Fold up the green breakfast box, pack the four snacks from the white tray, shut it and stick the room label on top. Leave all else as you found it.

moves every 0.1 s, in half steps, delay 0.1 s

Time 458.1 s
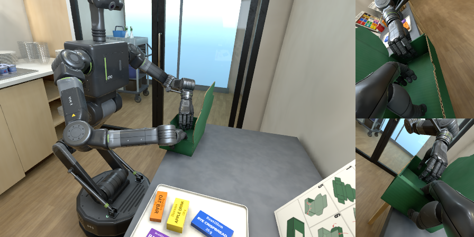C525 R501629447509595530530468590005t518540622i522559625m504559624r488561620l473563609e416594406 L511619487501600499507501600059t516489624i521416625m505415625r488415622l472413609e493590583

R525498421t500524488r500499500 L505442550492490498500
R525498421 L511466591483476493500
R526496423 L511482618480470492500
R526496423 L511482623478468491500
R526498419 L513484622480468492500
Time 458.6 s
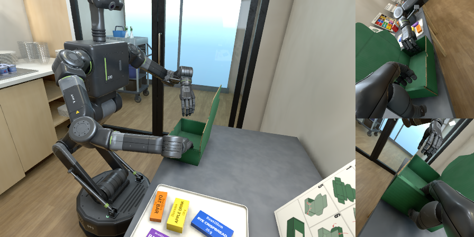C525 R507629426509595531530468590004t517540622i522559625m505559624r488561621l473563609e426586406 L514605505507599488491513599060t515490624i521416625m504415625r488415622l472413609e485585608

R524498424t499518492i499487495m500494497r500499500 L513484617480470492500
R514498451t500506498i499496499m500498499 L513484617480470492500
R505494482497500501500t500499500i500501500m500501500r500501500l500501500 L518484613480468492500t500498500i500503500m500503500r500503500l500503500
R497478501487500502500t500499500i500501500r500502500l500502500 L540488588480468492500t500496500m500501500
R498458504477500506500t500499500i500502500m500502500r500503500l500503500 L567494562479470489500t501488499i500506500m500503500
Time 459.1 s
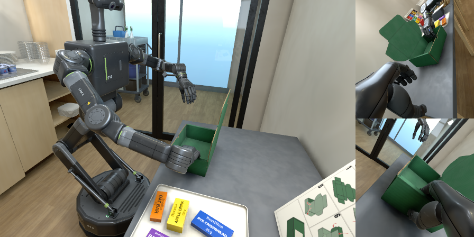C525 R511628414509595530530469590007t517538623i522560625m504560625r488561621l473563609e435579408 L519601534520594473466532588057t515489624i521417625m504417625r488417622l473415609e465561638

R498448504471500508500t500499500i500502500m500502500r500503500l500503500 L589498546479468489500t500498500i500501500m500501500
R501448507470500509500t500497500i500503500m500504500r500503500l500503500 L595500543478468491500t500503500m500501500
R499450506470500509500r500501500l500501500e497470480 L593500542478468491500
R497450505472498510500t498495502i499497500m500498501r500499501l500498500 L592500543479466489500
R497456496473496509500t498500500i499497499m500499500r500496501l500496500 L592498543479466489500t500501500
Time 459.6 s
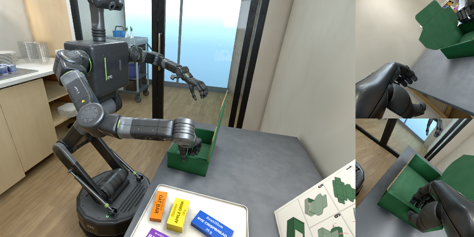C525 R511616415501600504531495595015t517535623i522564626m504565625r488565621l473567609e432573402 L543601546536585463447552568054t515487624i521419625m504418625r488418622l472416609e462565638

R498470487476492508500t500511497i499492498m500497499 L586500538480470490500
R499482488484494505500t499500500i500499500m500499500 L555500524488480494500
Rt500507498i500496499m500497499
R496498498t499494502i500502501m500500501 L500498500
Rt500500501i500499500m499500500
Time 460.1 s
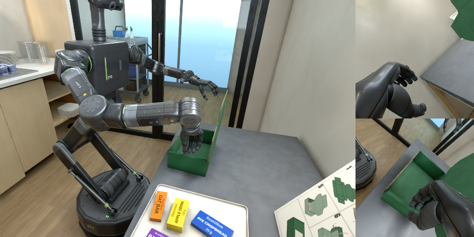C525 R511610413496599490527511596005t516539622i521557624m504561624r488561622l473563609e435569402 L558601552547579461440562551054t515488624i521419625m504418625r488418622l472416609e462576634

Rt501507498i500495499m500498500
Rt500497501i500502500m500499500
hold
hold
R496498500
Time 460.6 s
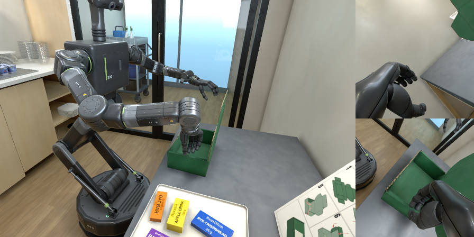C525 R511611412496599490527511596010t515535624i521560625m504560625r488561622l473563609e435569402 L558601552548579461440562551054t515488624i521419625m504418625r488418622l472416609e462576634

R494498499
hold
hold
hold
R497506501500512500500
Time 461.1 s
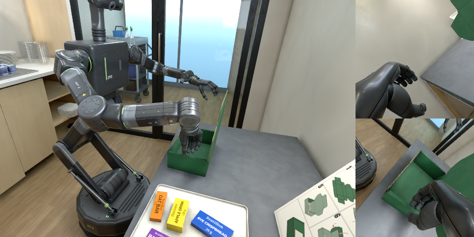C525 R511611412496599490527511596011t515534624i521560625m504560625r488561622l473563609e434569402 L558601552548579461440562551054t515488624i521419625m504418625r488418622l472416609e462576634

R498514504500522500500
R496520500
R495520497501506498500
R495520493
R495526488i500500501
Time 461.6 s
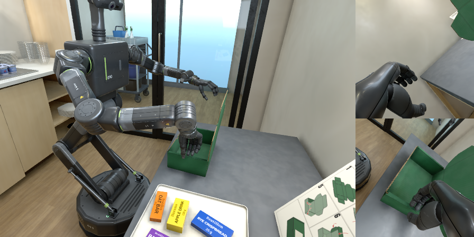C525 R510614413496600491537510592010t515534624i521559624m504558624r488561622l473563609e431572401 L558601552548579461440562551054t515488624i521419625m504418625r488418622l472416609e462576634

R495528488m500503502
Ri500503502
Ri501506503m499507504
Ri501508503m499508504
Ri501509503m499510504 L502498496
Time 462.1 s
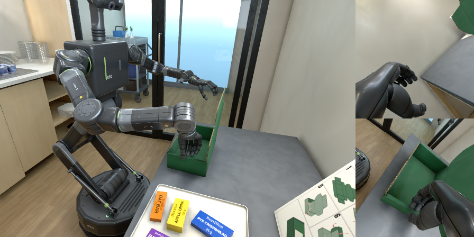C525 R510614412497600491537509592006t515533624i521555624m504555623r488561622l473563609e431572401 L557601552548579461440562551054t515488624i521419625m504418625r488418622l472416609e462576634

Ri501510503m499510505
Ri501511503m499511505
Ri501511503m499511505
R497518496i501511503
R499504502i501510503m499510505
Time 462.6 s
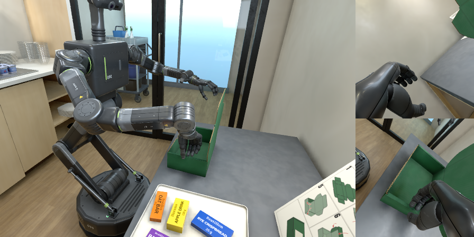C525 R510614412497600491537509592012t515533624i521560625m504561624r488561622l473563609e431572401 L557601552548579461440562551054t515488624i521419625m504418625r488418622l472416609e462576634

R500488504
R501470503i500497499m500508505
R487462486501504498500t500495500i499499498m500510502r500505500l499505500
R458466456507516495500t500489500i499505498m501506498r500509500l499510500
R432478426515524492500t500485500i500512499m500507496r500511500l500513501
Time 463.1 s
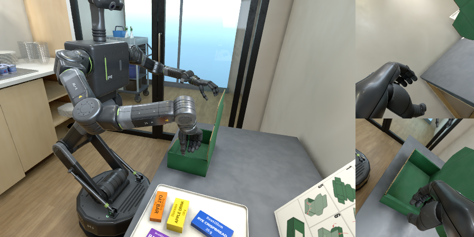C525 R507608410497600493541508591026t515529624i521567626m504572628r488566622l472568609e427571398 L558601552547579461440562551054t515488624i521419625m504418625r488418622l472416609e462576634

R423480415518528491500t500483500i500515500m500510497r500514500l500513500e400502450
R424482416518528491500t500483500i500516500m500514499r500518500l501514500
R427480419516526490500m500510500r500513500
R439484435514522491500r500508500
R467490465
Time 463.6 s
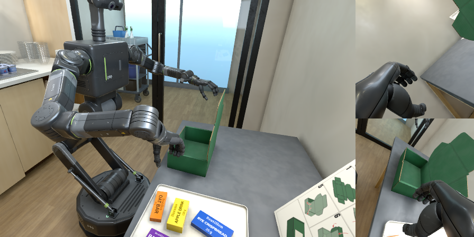C525 R489603390506600507561491578065t515507624i521587625m504587626r488587622l473587609e403571388 L558601552548579461440562551054t515488624i521419625m504418625r488418622l472416609e462576634

Rl500501500
hold
Rl499501500
Rl499502500
hold
